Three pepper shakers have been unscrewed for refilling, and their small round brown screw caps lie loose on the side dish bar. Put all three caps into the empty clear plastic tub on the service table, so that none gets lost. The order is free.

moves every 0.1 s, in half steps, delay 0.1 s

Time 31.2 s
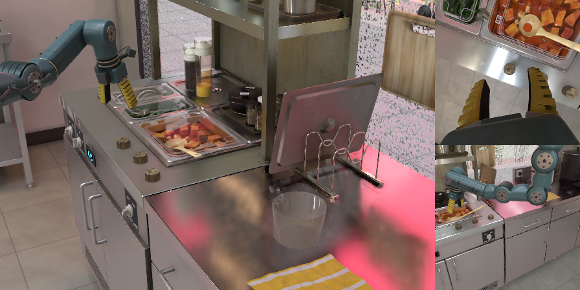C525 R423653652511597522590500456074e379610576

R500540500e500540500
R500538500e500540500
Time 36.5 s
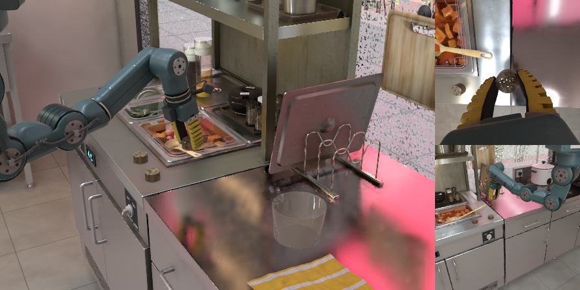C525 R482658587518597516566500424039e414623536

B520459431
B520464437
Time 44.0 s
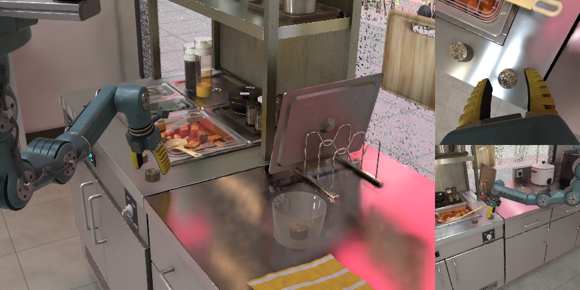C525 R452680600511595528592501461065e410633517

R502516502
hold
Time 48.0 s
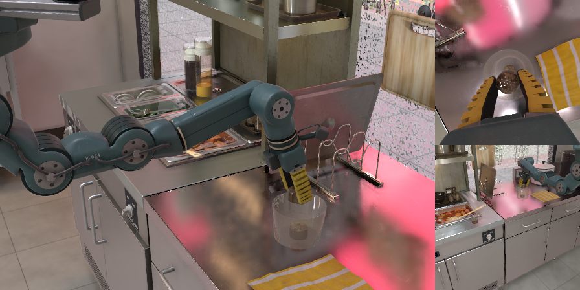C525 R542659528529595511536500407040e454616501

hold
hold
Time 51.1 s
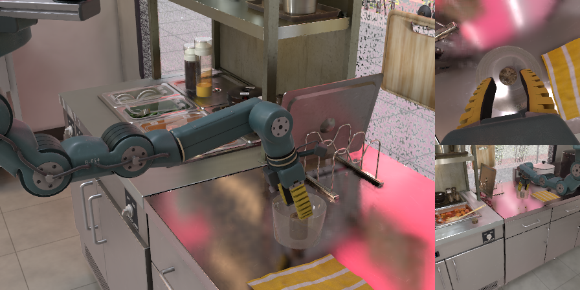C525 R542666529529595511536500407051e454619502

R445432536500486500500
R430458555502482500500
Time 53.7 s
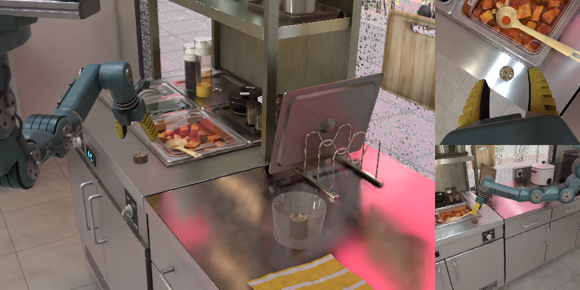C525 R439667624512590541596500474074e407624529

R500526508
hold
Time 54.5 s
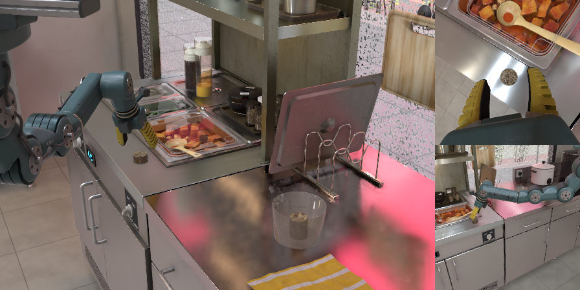C525 R439674626511590542596500474069e407624531

R502546510
R502542508
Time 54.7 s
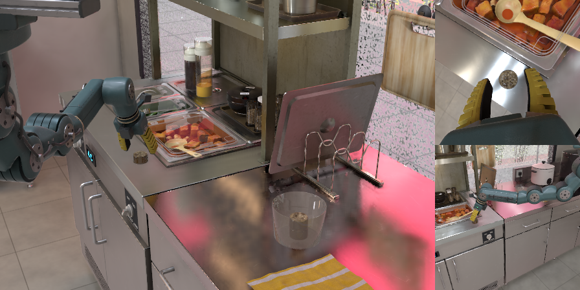C525 R440679627511590542596500474065e407625532

R502530506
R502514504
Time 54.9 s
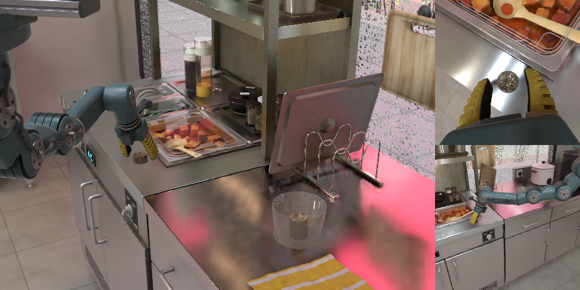C525 R440683628511590542596500474065e407625533

R500506500
hold
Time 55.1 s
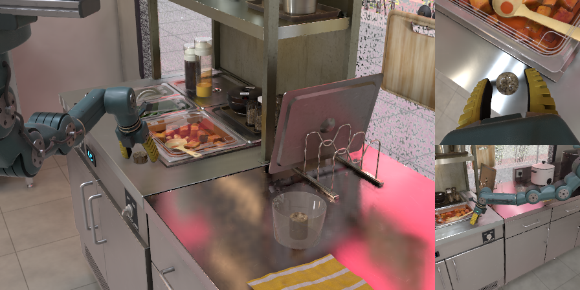C525 R440684628511590542596500474065e407625534

R500500500500500500463
hold
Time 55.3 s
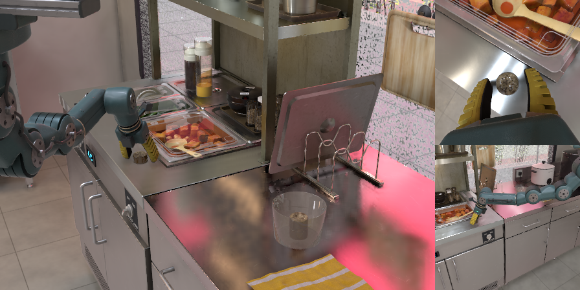C525 R440684628511590542596500474065e407625534

hold
hold
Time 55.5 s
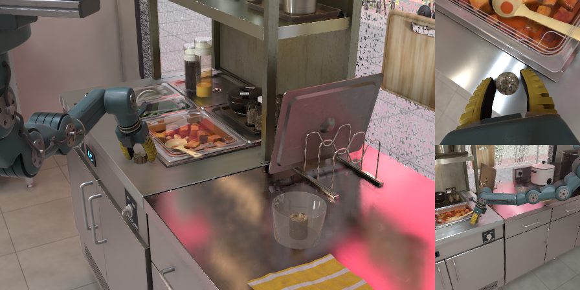C525 R440684628511590542596500473045e407625534

hold
hold
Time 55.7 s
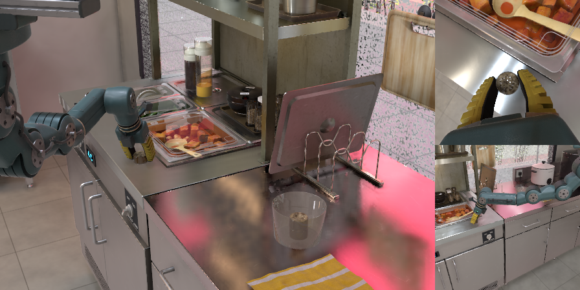C525 R440684628511590542596500474041e407625534

hold
hold
R500484500500500500490
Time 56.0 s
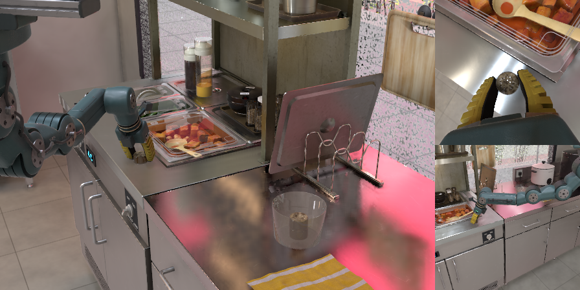C525 R440684628511590542596500474041e407625534

R500462500
R504434498500508500500
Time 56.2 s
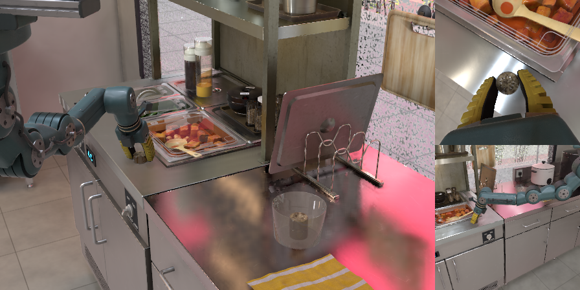C525 R440683628511590542596500473041e407625534

R512416490500516500500
R525410477500522500500
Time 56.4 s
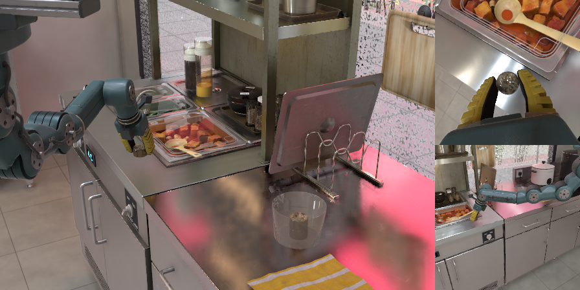C525 R440676628512590542596500471040e407624533

R542416462498524500500
R556432446498524500500
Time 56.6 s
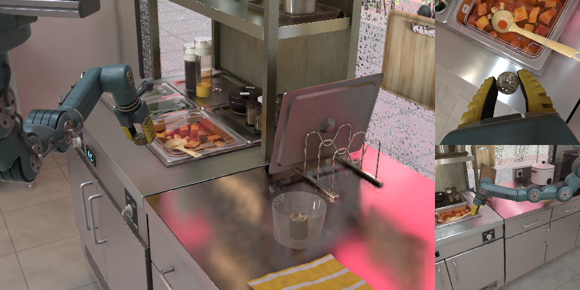C525 R444664624517590541592500462040e408622531

R567448437500524500500
R573466429498520500500
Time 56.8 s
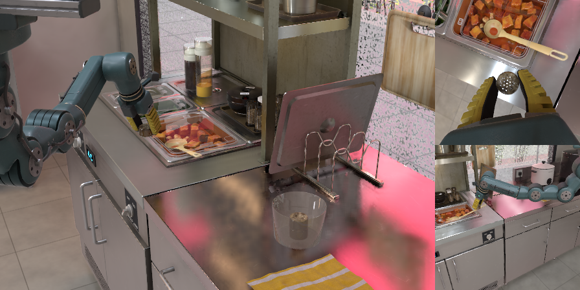C525 R448658620519590540590500456040e409622530

R577478427498518500500
R579490425500518500500
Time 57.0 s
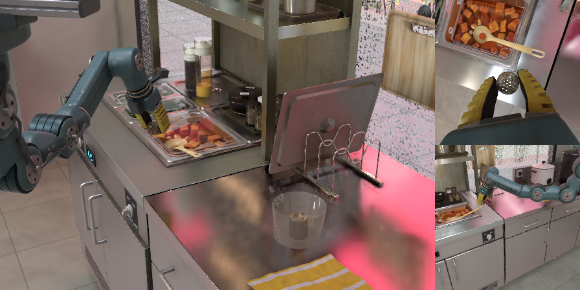C525 R456654612522590538586500449040e411623526

R577498423500518500500
R577500425498518500500
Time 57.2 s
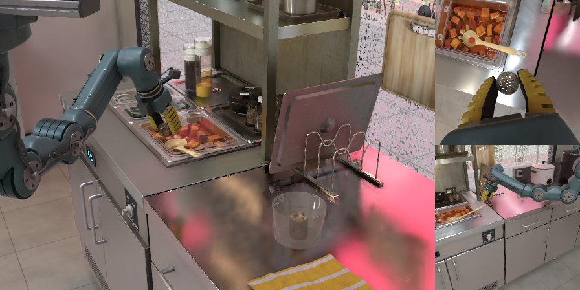C525 R465652604525590537582501443040e414625522

R577500427498518500500
R577500425498518500500
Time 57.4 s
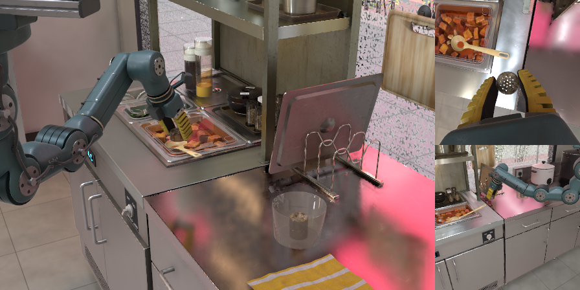C525 R473652596527590535578501438040e417627518

R577502425498516500500
R577500427500516498500
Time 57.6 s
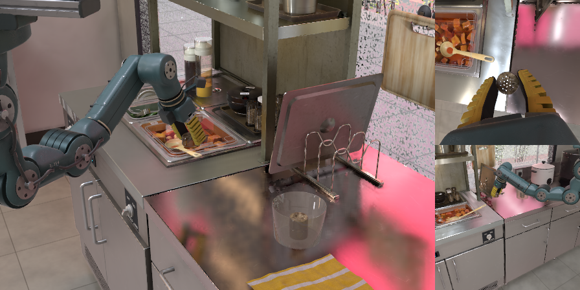C525 R484652585529590532573501432040e422628514

R577500427500518498500
R575500425500518500500
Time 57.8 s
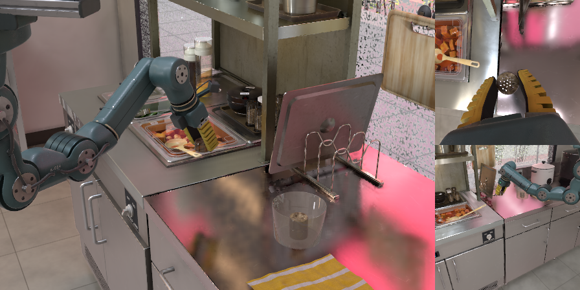C525 R490652579531590531570500428040e423629512

R575500427498518500500
R575500425498518500500
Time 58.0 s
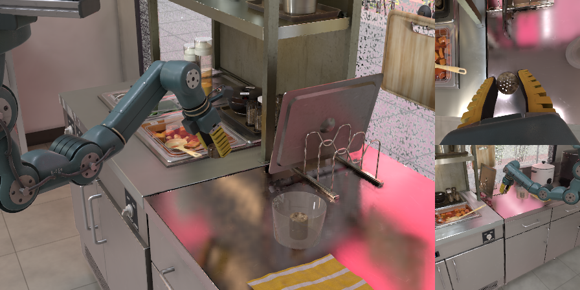C525 R499652571533590529565501424040e426629510

R575500425500516500500
R577500425500516498500
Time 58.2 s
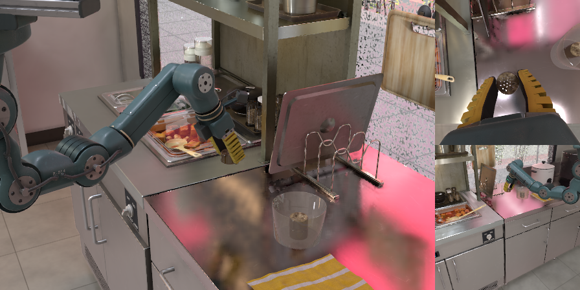C525 R509652560535590526558501419040e432628506

R577500427500518498500
R575500427500518500500
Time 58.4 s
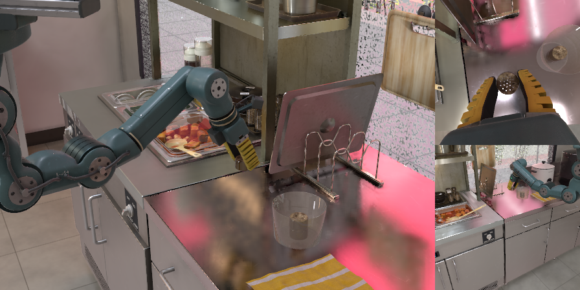C525 R516653554536590524555500416040e434628505

R575502427498516500500
R575506427498514500500
